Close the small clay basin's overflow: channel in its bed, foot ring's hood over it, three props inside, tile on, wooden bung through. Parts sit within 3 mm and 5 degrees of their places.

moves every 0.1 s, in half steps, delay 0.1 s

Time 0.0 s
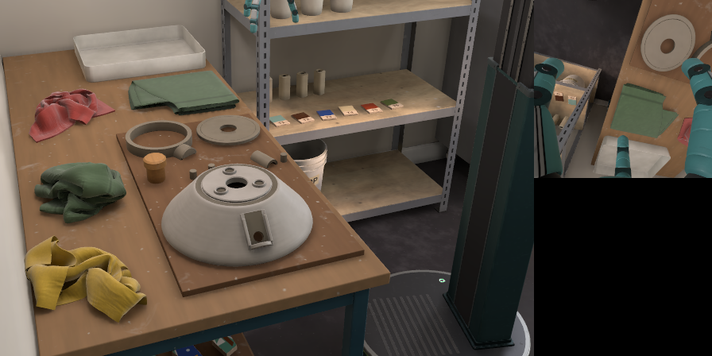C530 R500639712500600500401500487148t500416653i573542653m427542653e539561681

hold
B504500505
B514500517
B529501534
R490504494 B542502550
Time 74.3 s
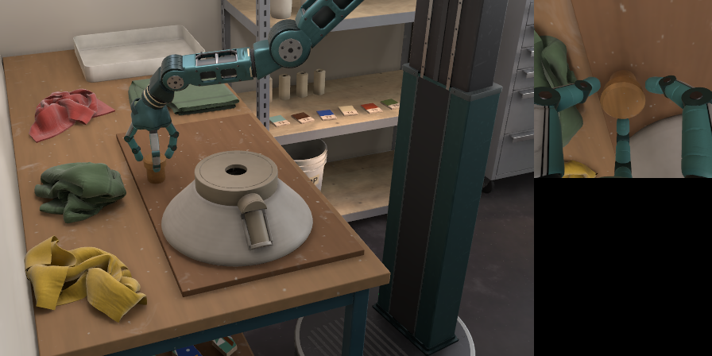C530 R432698619500600500596500471057t500463652i531518653m468518652e513624616

Rt500501500i498499500m501499500
Rt500502500
Rt500505499i493496498m507496498
Rt500510497i487492495m514492495
R500494500t500513496i483490494m517490494
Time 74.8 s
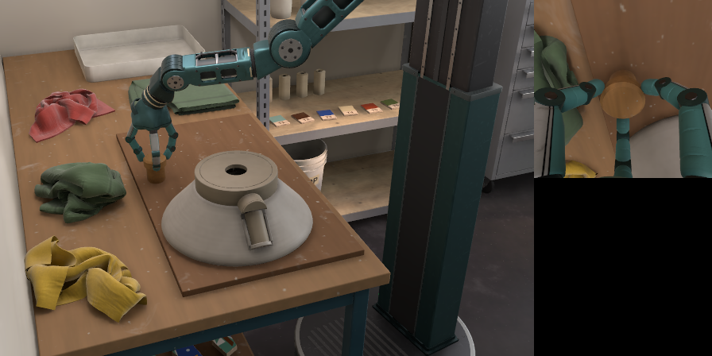C530 R432698619500600500596500471051t500466652i529517652m470517652e513624616

R500474500
R501450498
R510422490
R525404477
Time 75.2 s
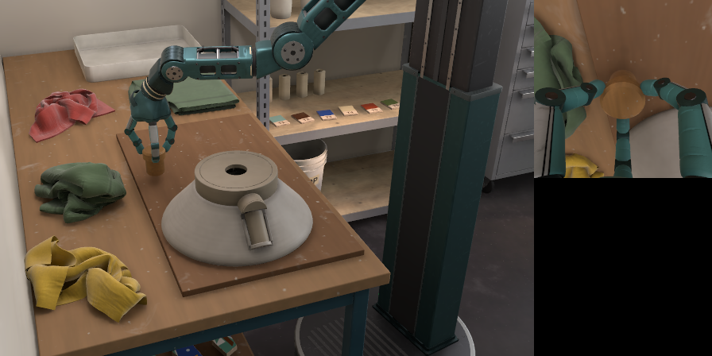C530 R433688618500600500596500471050t500467652i528516652m471517652e516626616

R540404463
R554414450
R563426442
R567436435
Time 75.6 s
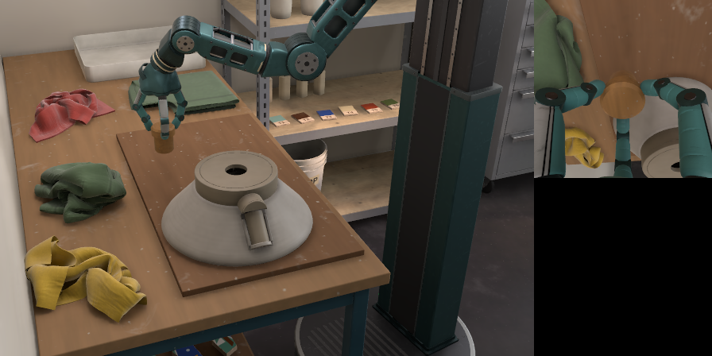C530 R443669609499600500596501471050t500467652i528516652m471517652e523632612

R572444430
R576452428
R579460425
R580468424
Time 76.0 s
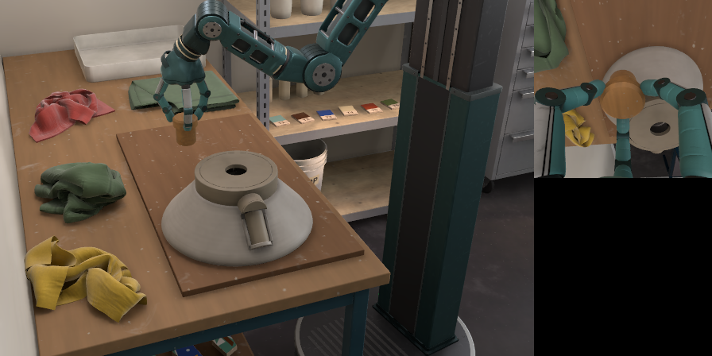C530 R459659594499600500596501471050t500467652i528516652m471517652e530635605

R581476422
R584484421
R581498422
R575512430
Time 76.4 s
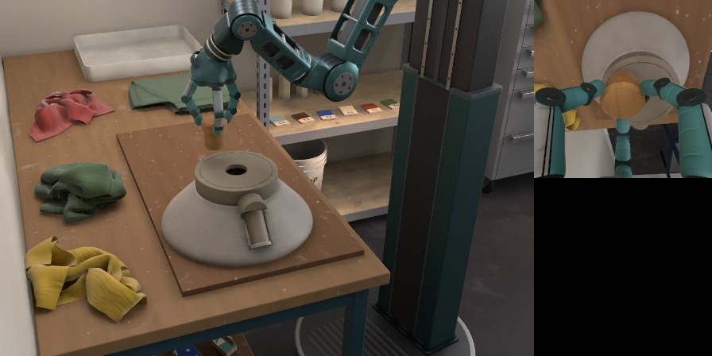C530 R476656578499600500596501471050t500467652i528516652m471517652e539638599

R551524451
R528530475
R509520492
R501508498
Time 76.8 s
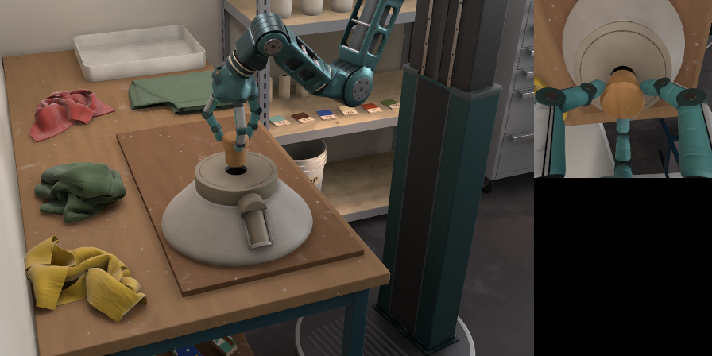C530 R484660571500600501596501471050t500467652i528516652m471517652e545640598

R498500499498500499500
hold
R500502500
R500516500
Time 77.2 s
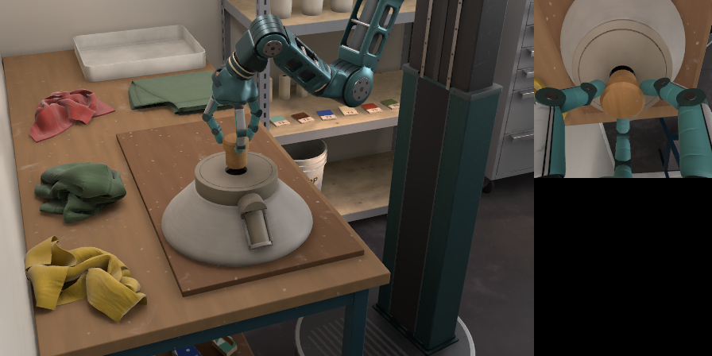C530 R484661571500600500596500471050t500467652i528516652m471517652e545640598

R500534500502500501500
R500550500
R500556500
R500548500
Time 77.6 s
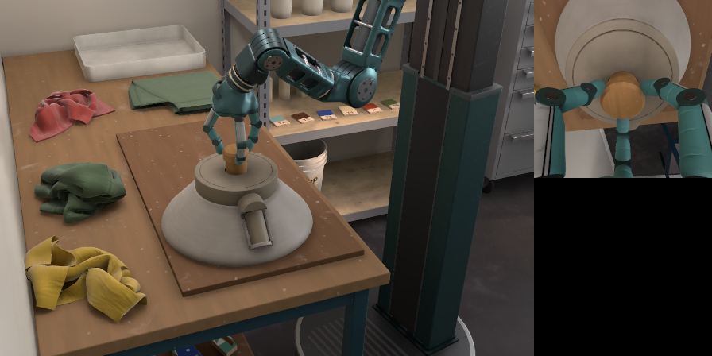C530 R484670571500600501596500471050t500467652i528516652m471517652e548642601

R500532500
R500516500
hold
hold
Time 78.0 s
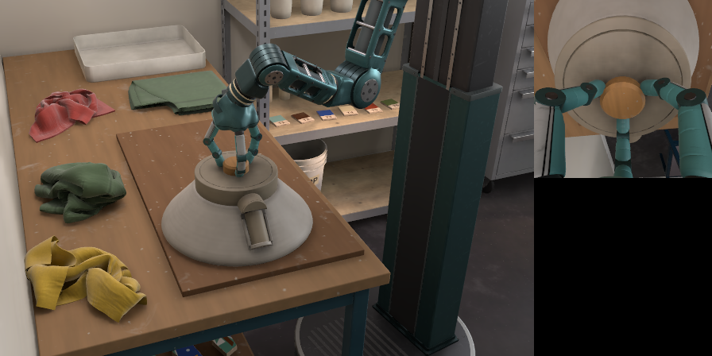C530 R484675571500600500596501471050t500467652i528516652m470517652e549642602

Rt500508498i489493496m511494497
Rt500502499i497498499m503498499
Rt500499500i501500500m499500500
Rt500499500i501501500m499501500
Rt500498500i501501500m499501500
Rt500498500i502501500m498501500
Rt500493500i506504500m495503500
Rt500490500i509505500m492505500
hold
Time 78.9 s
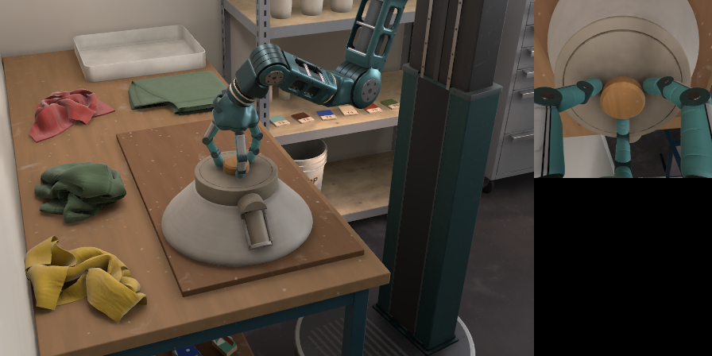C530 R484675571500600500596501471065t500459652i535520652m465520652e550642602

Ri505503500
hold
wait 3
R500496500
R500478500
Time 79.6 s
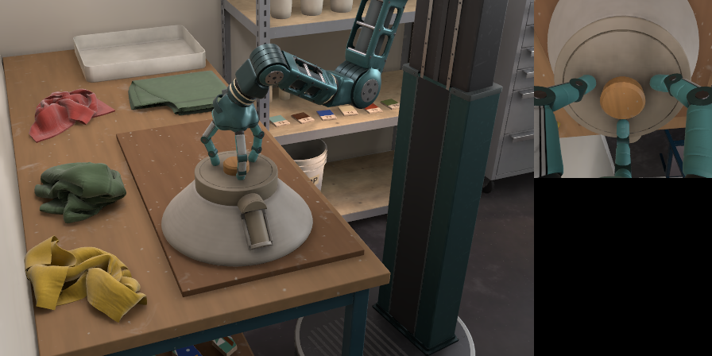C530 R484675571500600501596500471075t500454652i540523652m460523652e550642602

R498458503
R489436519
R479424537
R468432556
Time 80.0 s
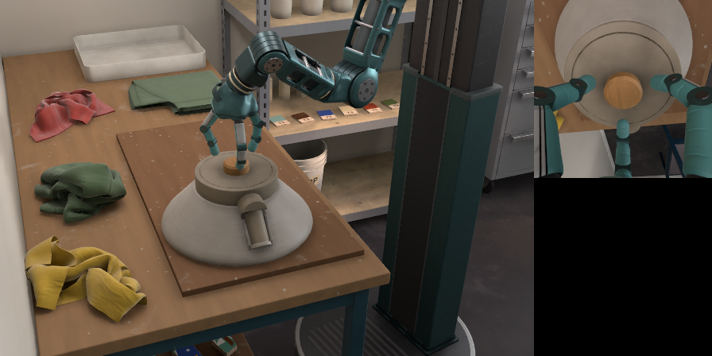C530 R482664573499600500596501471075t500454652i540523652m460523652e545641600

R463448564
R471464555
R482478536
R491490516
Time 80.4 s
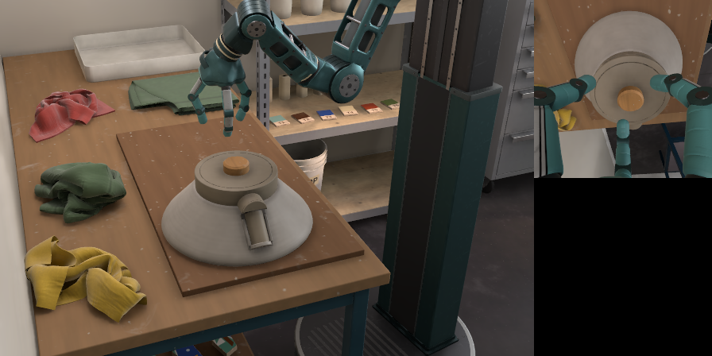C530 R476654585500600500596500471075t500454652i540523652m460523652e538639602

hold
hold
hold
hold
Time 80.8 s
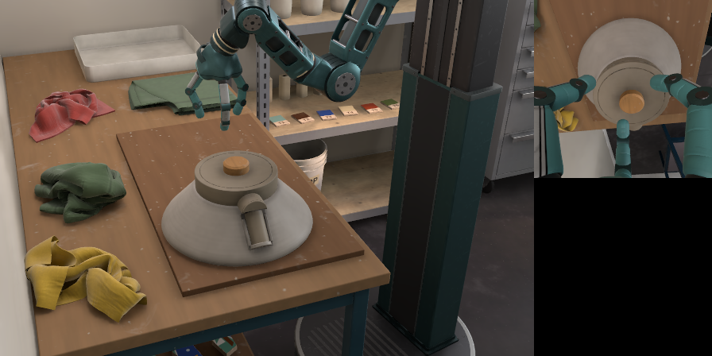C530 R475653586500600500596501471075t500454652i540523652m460523652e538638602

hold
hold
hold
hold
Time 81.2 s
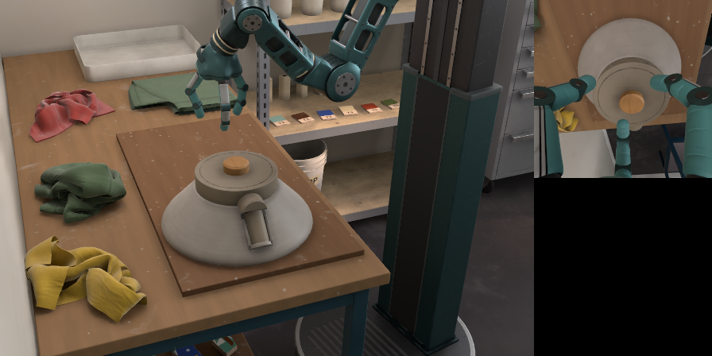C530 R475654586500600500596501471075t500454652i540523652m460523652e538638602

hold
hold
hold
hold
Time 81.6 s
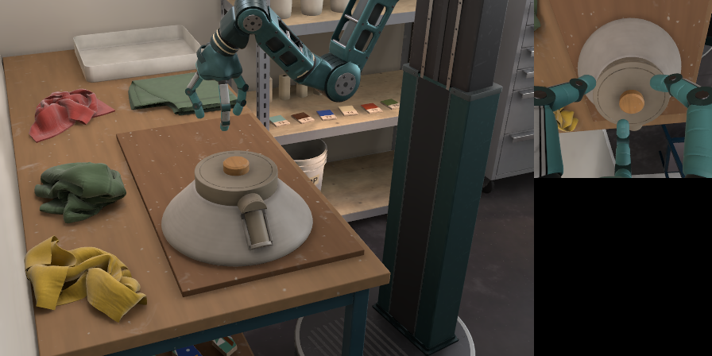C530 R475654586500600500596501471075t500454652i540523652m460523652e538638602

hold
hold
hold
hold
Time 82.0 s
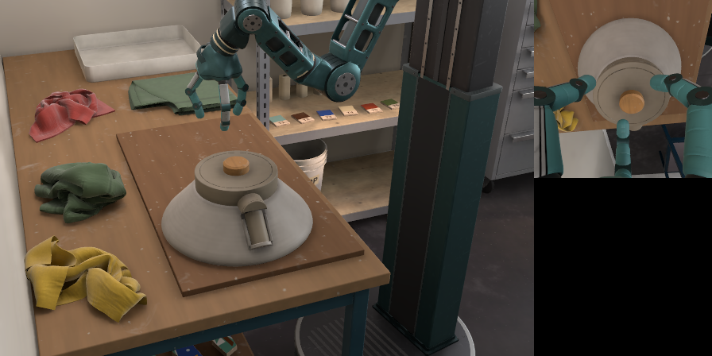C530 R475654586500600500596501471075t500454652i540523652m460523652e538638602

done
